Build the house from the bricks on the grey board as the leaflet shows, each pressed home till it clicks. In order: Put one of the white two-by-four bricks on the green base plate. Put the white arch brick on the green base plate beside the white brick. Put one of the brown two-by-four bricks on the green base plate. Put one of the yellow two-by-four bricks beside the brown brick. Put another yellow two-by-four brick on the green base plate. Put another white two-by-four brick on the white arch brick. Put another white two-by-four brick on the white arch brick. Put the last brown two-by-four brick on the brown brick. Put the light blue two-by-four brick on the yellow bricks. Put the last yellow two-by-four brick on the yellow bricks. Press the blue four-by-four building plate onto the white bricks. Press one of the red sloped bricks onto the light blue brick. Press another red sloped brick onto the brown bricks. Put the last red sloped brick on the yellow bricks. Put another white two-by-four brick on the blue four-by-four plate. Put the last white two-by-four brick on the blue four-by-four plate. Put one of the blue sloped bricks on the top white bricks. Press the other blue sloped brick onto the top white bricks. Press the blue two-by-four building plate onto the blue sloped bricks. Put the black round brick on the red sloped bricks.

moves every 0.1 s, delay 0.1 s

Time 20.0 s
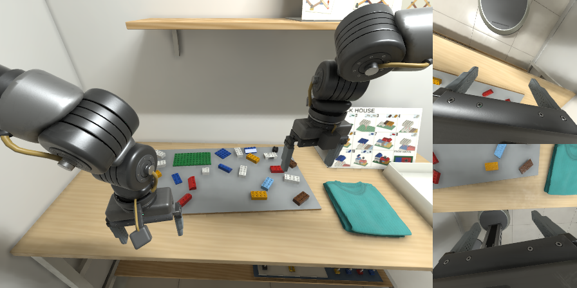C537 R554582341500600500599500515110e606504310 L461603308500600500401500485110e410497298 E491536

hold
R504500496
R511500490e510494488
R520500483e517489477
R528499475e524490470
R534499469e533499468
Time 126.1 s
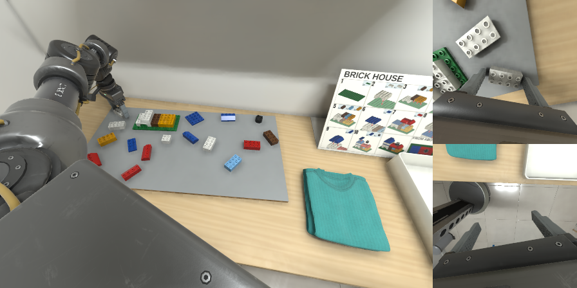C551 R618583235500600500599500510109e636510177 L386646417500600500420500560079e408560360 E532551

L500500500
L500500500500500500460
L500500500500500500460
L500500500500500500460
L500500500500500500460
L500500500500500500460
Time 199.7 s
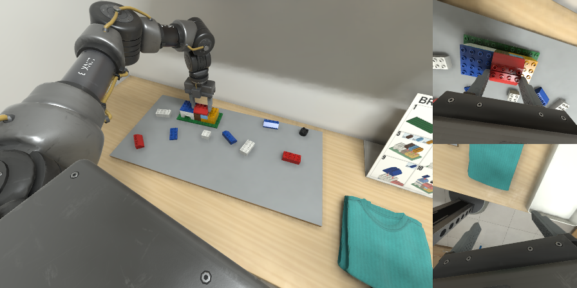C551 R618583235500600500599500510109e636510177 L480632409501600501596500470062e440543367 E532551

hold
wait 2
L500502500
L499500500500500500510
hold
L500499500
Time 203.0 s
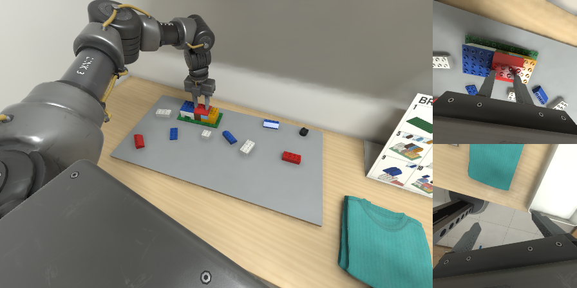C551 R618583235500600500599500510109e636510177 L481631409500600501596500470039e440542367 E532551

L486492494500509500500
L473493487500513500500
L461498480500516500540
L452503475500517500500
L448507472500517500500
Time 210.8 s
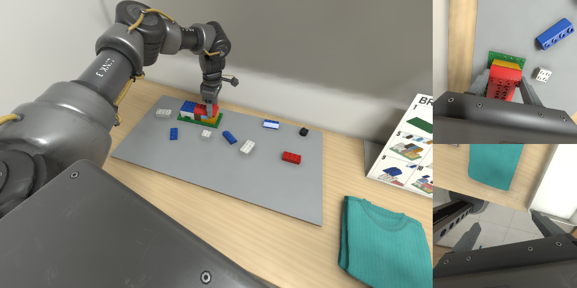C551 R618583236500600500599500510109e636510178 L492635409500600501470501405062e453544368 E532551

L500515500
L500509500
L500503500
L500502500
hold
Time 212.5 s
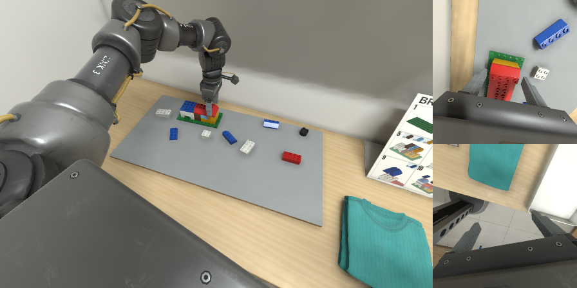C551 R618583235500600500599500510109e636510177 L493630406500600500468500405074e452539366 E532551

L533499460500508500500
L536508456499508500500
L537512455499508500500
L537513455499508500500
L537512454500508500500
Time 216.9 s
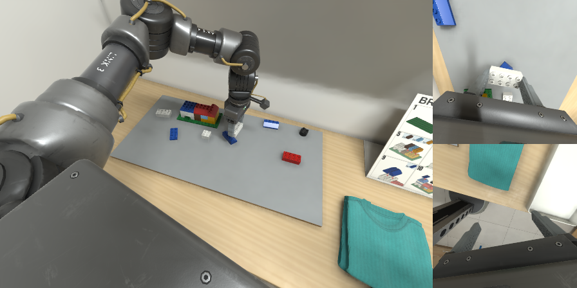C551 R618583235500600500599500510109e636510177 L510630380500600500450500413062e454538366 E532551

L458493536500495500500
L457493536500495500500
L458493537500495500500
L458493536500496500500e481495499
L459494536500495500500e485496499
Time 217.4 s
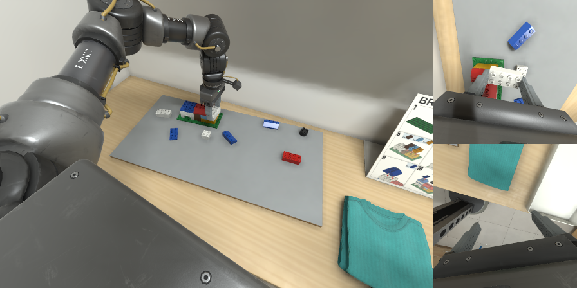C551 R618583235500600500599500510109e636510177 L489626398500600500458500409062e441536366 E532551

L461495533501495500500e487497499
L465497530501495500500
L471501525500495500500
L478506519500495500500
L487510512500496501500
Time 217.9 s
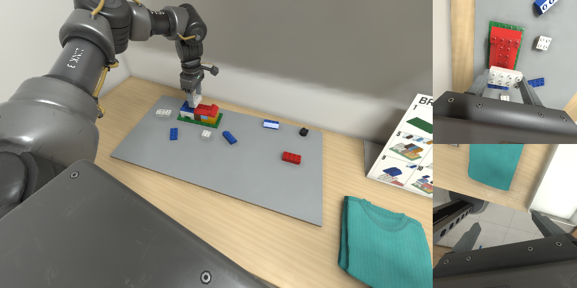C551 R618583235500600500599500510109e636510177 L472625413501600499466500406062e437537366 E532551

L494511506501497500500
L499509501501498500500
L499505500
hold
hold
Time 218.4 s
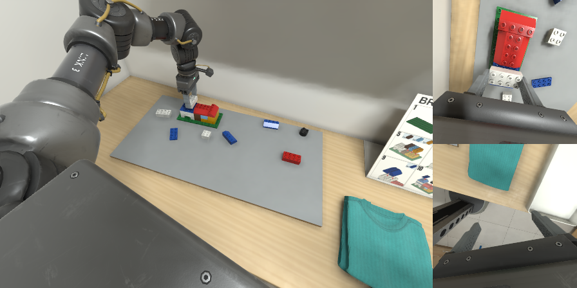C551 R618583235500600500599500510109e636510177 L469629416500600500470501405062e437540366 E532551

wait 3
L501501499
L502503498500499500500
L503506498
L502508499
L501507500
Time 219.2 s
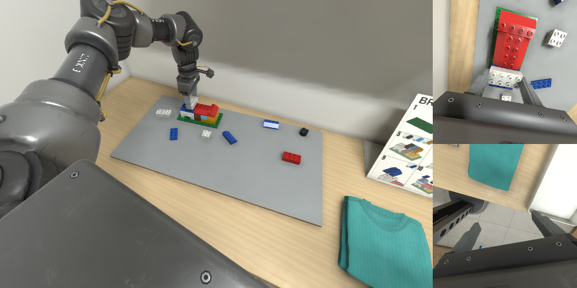C551 R618583235500600500599500510109e636510177 L470631415500600500471500404062e437541367 E532551

L501508500
L501511500
L500515499
L500516499
L500513499
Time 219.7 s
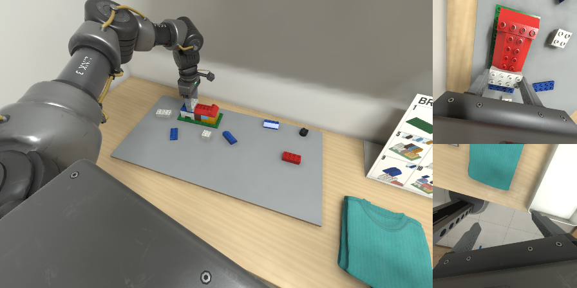C551 R618583236500600500599500510109e636510178 L470634416500600502471502404063e438543368 E532551

L500508499
L500503499
L500501499498500499500
hold
hold
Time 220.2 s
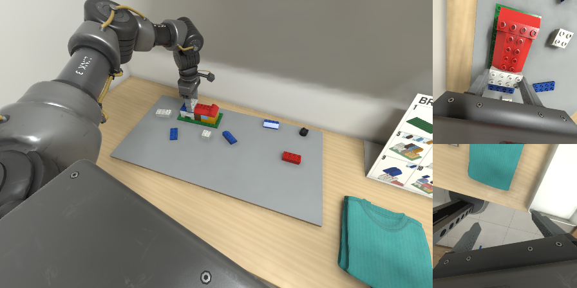C551 R618583235500600500599500510109e636510177 L470633415500600501471501404062e438542367 E532551

L500502499499500499512
hold
hold
hold
L500499499
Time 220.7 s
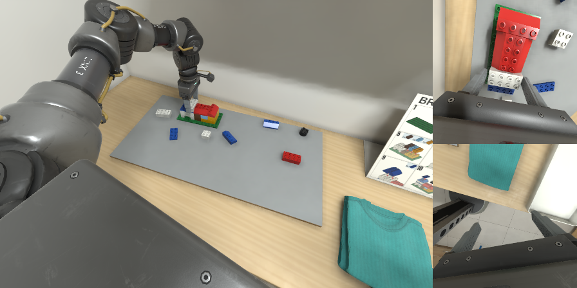C551 R618583235500600500599500510109e636510177 L470634415501600501471501404074e437542367 E532551

L500496499
L500492500
L500489500500498500500
L499486500500496500505
L495486501500490500500
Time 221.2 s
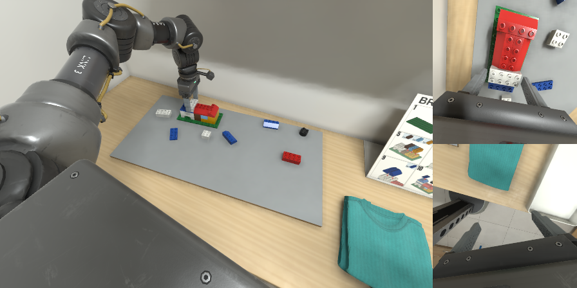C551 R618583235500600500599500510109e636510177 L470631415501600500472500404074e437540366 E532551

L490489501500484500500
L485494501499480500500
L482498500499478500500
L482501500500479500500
L482502500500479500500
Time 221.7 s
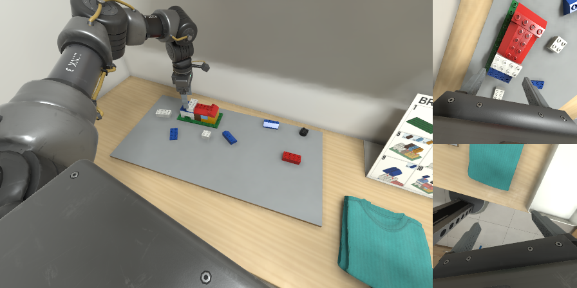C551 R618583235500600500599500510109e636510177 L464627415501600500502500400079e431540366 E532551

L482502501500479500500
L481503501500479500500
L482503501500480500500
L482503501500479500500
L482503501500479500500
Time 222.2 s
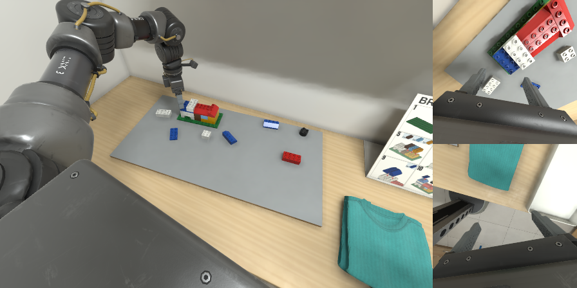C551 R618583235500600500599500510109e636510177 L455628416501600500537500407079e424542365 E532551

L482503500500479500500
L481504500500479501500
L482505500500479500500
L483505501500479500500e490500497
L483506501500479500500e494500498
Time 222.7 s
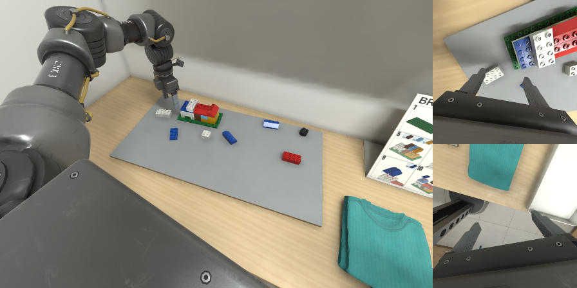C551 R618583235500600500599500510109e636510177 L446630416501600500568500427079e418544363 E532551

L483506501500479500500e492501498
L483508501500479500500
L485512500500480500500
L487513500500480500500
L491513500500479500500
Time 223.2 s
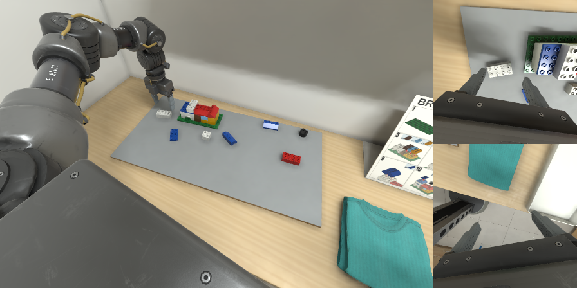C551 R618584235500600500599500510109e636511177 L438636416501600500590500456079e415548363 E532551

L495512500500479500500
L498509500500481500500
L500507500500484500500
L500504500500490500500
L500503500
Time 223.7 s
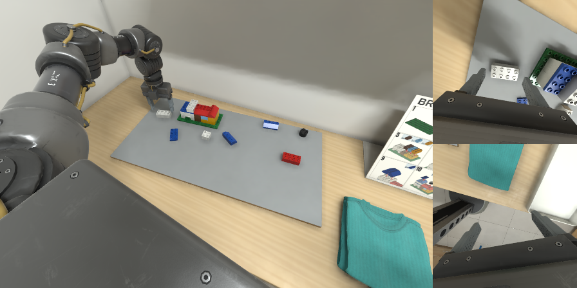C551 R618584235500600500599500510109e636511177 L436641416501600500599499487079e414552363 E532551

L500501500500499500500
hold
hold
L500507500
L500513500
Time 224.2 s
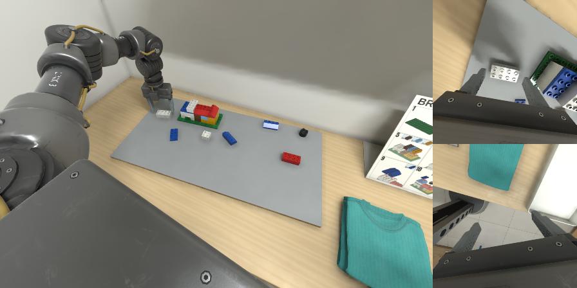C551 R618584235500600500599500510109e636511177 L436642416501600500599499489079e415552363 E532551

L500516500
L500513500
L500507500
hold
L500500500
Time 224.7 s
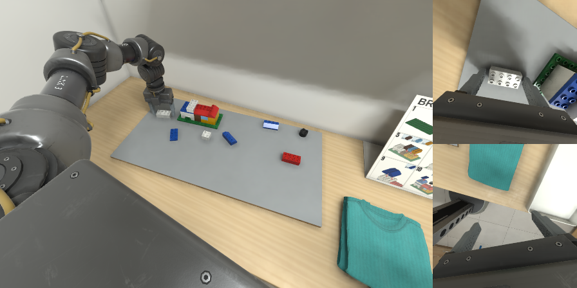C551 R618584235500600500599500510109e636511177 L436647416501600500599499489079e416555363 E532551

L500500500500500500460
L500500500500500500460
L500500500500500500460
L500500500500500500460
L500500500500500500490
L500500500500500500490
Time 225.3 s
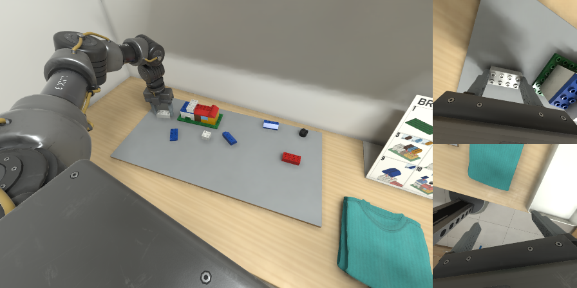C551 R618584235500600500599500510109e636511177 L436647416501600500599500489062e416555363 E532551

L500500500500500500490
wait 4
L500497500
L500494500500501500500
L500490500500507500500
L500487499500513500500
L501485499500517500500
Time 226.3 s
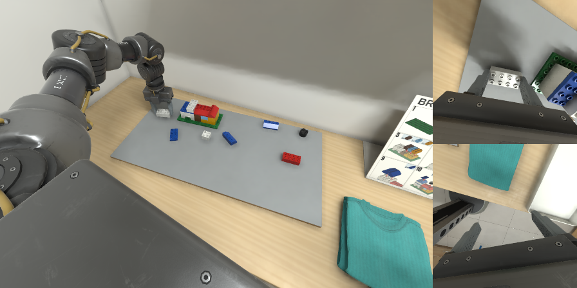C551 R618584235500600500599500510109e636511177 L436645416500600500599500483062e415553363 E532551

L503484500500519500500
L505484501500520500500
L507485500500520500500
L508485500500520500500
L509486500500520500500
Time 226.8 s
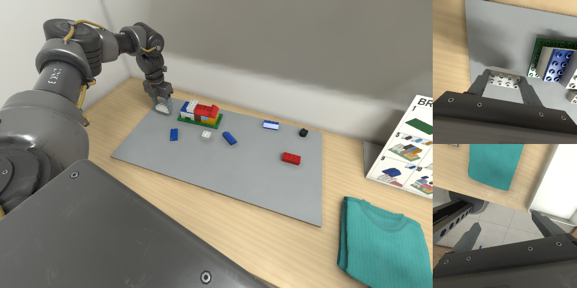C551 R618584235500600500599500510109e636511177 L438637416501600500587500451062e416548363 E532551

L511488500500519500500
L513489500500519500500
L514491501500520500500
L514492501500520500500
L515492501500520500500
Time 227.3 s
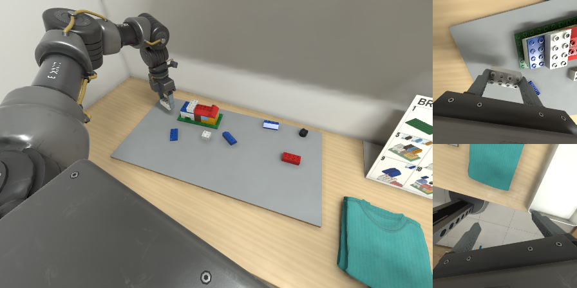C551 R618584235500600500599500510109e636511177 L444631417501600500566500425062e420544364 E532551

L515493500500520500500
L516494500500520500500
L516494501500520500500
L516495501500520500500
L516495501500520500500
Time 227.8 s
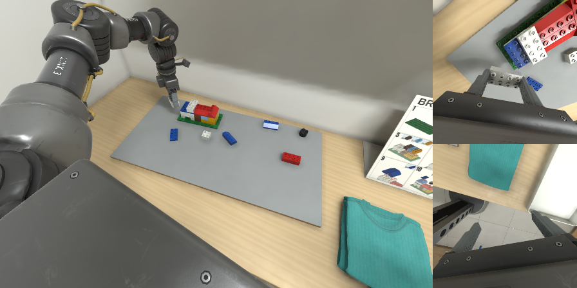C551 R618584235500600500599500510109e636511177 L452628417500600500536500407062e426541365 E532551

L516496501500519500500
L515496501500519500500
L515498500500520500500
L514499500501520500500
L510502500501520500500
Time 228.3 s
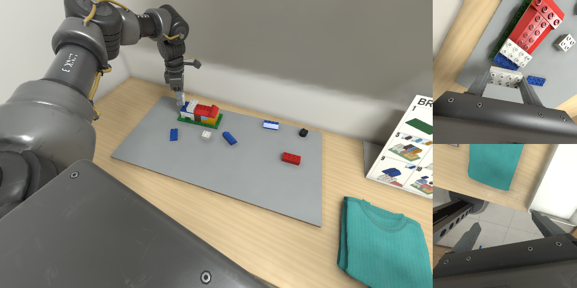C551 R618584235500600500599500510109e636511177 L459627417500600500502500400062e432539366 E532551

L506504500500519500500
L503504500500518500500
L501504500500515500500
L500502500500510500500
L500501500
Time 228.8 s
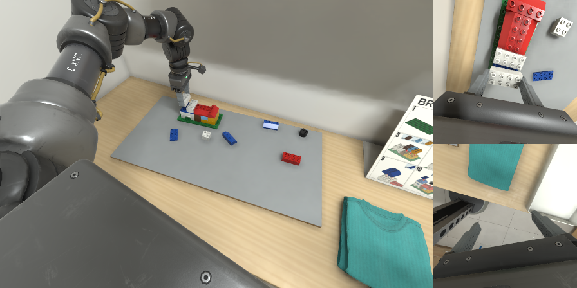C551 R618584235500600500599500510109e636511177 L462628417500600500473500404062e433539366 E532551

L500501500500501500500
hold
hold
hold
hold
L500503500
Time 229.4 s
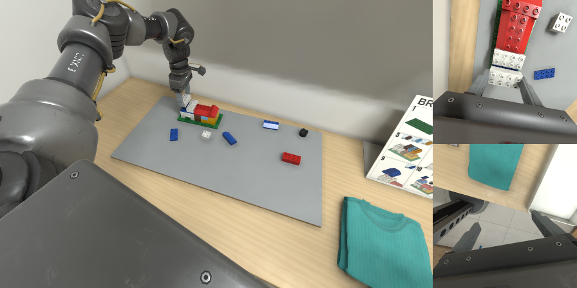C551 R618584235500600500599500510109e636511177 L462629417500600500471500404062e434539366 E532551

L501507499
L501510499
L502510499
L501508500
L500507500
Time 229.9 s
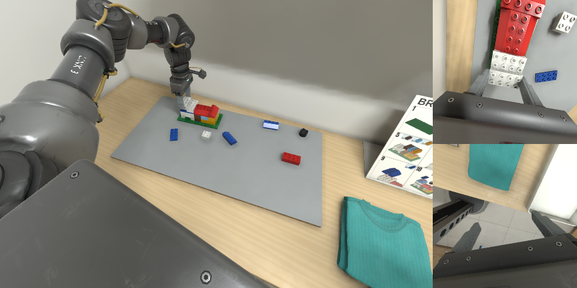C551 R618584235500600500599500510109e636511177 L462633417500600500471500404062e434542366 E532551

L500510500
L500515499
L499516499
L499514500
L499507499
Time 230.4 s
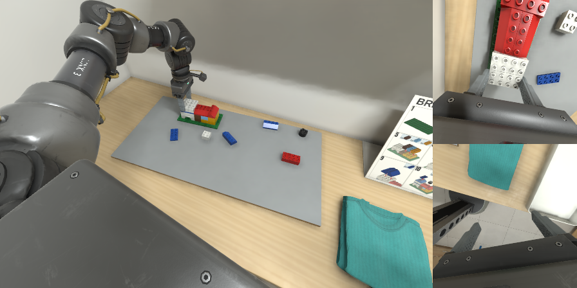C551 R618584236500600500599500510109e636511178 L462635418500600501471502404062e434543368 E532551

L499502499
L499501499
hold
hold
hold
hold
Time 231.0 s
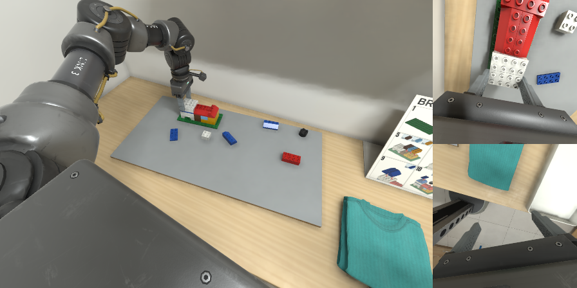C551 R618584235500600500599500510109e636511177 L462634417500600501471501404062e434543366 E532551

L500501499499500501512
hold
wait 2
L500500500
hold
L500494500500499500500
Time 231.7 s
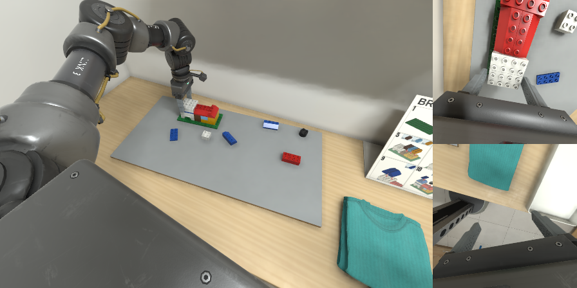C551 R618584235500600500599500510109e636511177 L462635417500600500471500404074e435543366 E532551

L500485500500497500500
L506478495500494499500e497483498
L518476486500488500500
L530482476500484500505
L539492469500483500500
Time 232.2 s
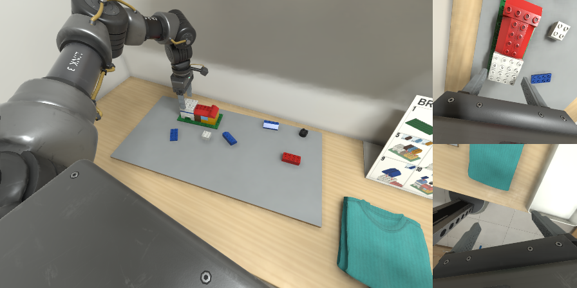C551 R618584235500600500599500510109e636511177 L467627414500600500482500402074e434537366 E532551

L543500465500482500500
L545504464499482500500
L545504464499482500500
L545504464500482500500e524500501
L544507464500482500500e528498500
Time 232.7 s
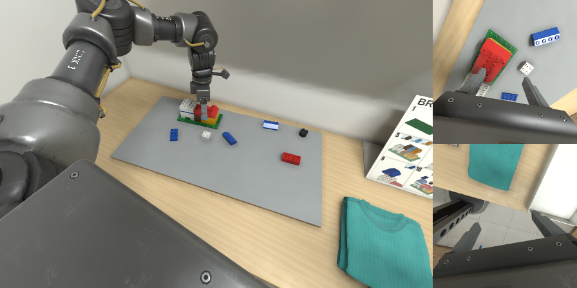C551 R618584235500600500599500510109e636511177 L489627397500600500513500401079e441538366 E532551

L544510465500482500500e529503500
L539517469499482499500e528510500
L530523476499482499500e525516500
L518526485500483500500e518519500
L510523492500485500500e509519501
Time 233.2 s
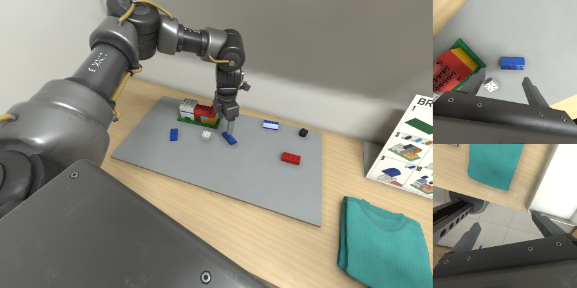C551 R618584235500600500599500510109e636511177 L507634382500600500543500410079e454542366 E532551

L503517497500489500500
L501510500500494500500
L500505500
hold
hold
